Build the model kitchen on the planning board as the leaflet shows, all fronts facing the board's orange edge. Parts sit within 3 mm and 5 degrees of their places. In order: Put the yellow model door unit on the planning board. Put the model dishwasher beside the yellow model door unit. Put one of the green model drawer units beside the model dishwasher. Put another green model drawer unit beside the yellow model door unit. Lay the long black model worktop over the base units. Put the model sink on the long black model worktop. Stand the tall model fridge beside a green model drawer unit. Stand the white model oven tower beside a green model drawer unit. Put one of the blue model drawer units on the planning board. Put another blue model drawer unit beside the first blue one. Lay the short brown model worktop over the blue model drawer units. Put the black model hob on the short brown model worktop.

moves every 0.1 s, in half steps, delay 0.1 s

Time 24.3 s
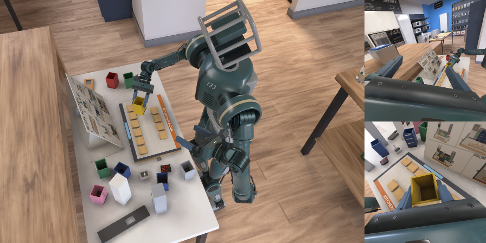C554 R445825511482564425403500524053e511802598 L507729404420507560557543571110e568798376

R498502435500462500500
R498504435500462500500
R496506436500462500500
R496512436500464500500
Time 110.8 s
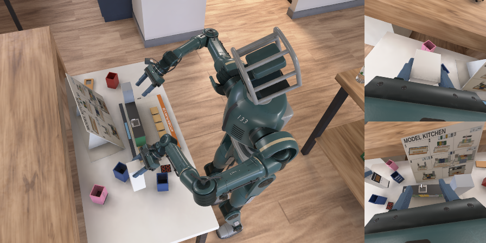C554 R452780504431563465454499589068e542757577 L449804407423557473467500594054e525752356

L524494536500538500500
L523494539500538500500
L521496539500538500500
L517492539500538500500
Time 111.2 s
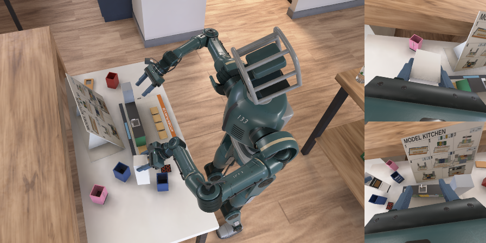C554 R452780504430563465454499589068e542757577 L455803415418557496495500600054e528750350

L513492540500540500500
L512494542502538499500e509486489
Re500500500 L507494542502538499500e504480494
L506494544500538500500
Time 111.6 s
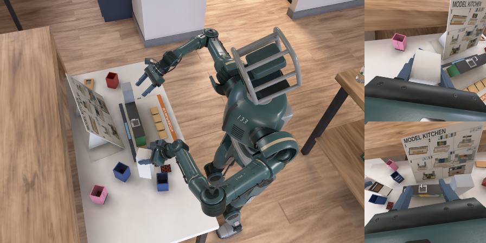C554 R452781504431563465454499589068e542757577 L457802424421558519524500597054e530748347

L501490544501538502500
L500496546500538500500
L496492545500538500500
L494492548500538500500e486460528
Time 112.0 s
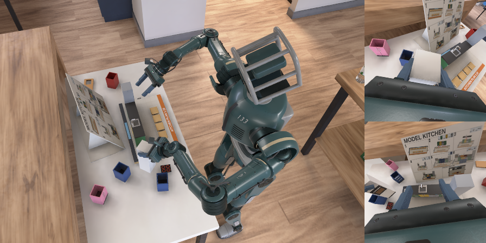C554 R452780504430563465454499589068e542757577 L458801432428558538547500588054e530745348

L493494549500538500500e482448542
L490494547500538500500e480434557
L490494547502538499500
L490494547503538501500
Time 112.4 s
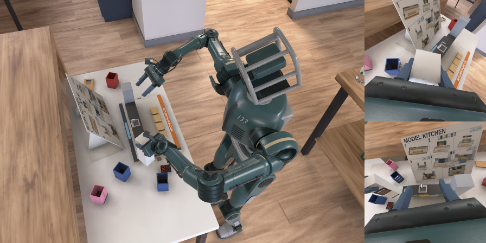C554 R452780504431563465454499589068e542757577 L456800444444559559573500569054e525730361

L489496545501536502500
L489498544500536500500
L491502545500538500500e482500580
L496514539500534500500e480532542
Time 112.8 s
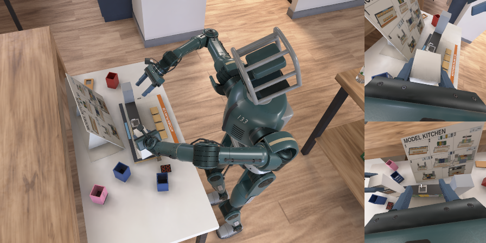C554 R452780504430563465454499589068e542757577 L453799453460558571587501549054e522721379

L498528528500524500500e481546519
L499526515500514500500e488538508
Le494518502
hold
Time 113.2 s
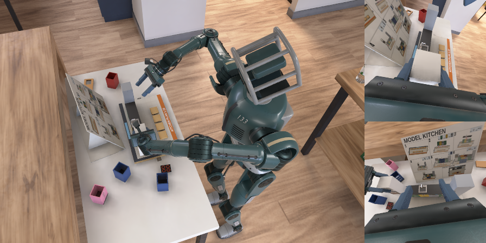C554 R452780504431563465454499589068e542757577 L452804459474559577595501531054e519729385

hold
L500500500
L497504503
L495510510
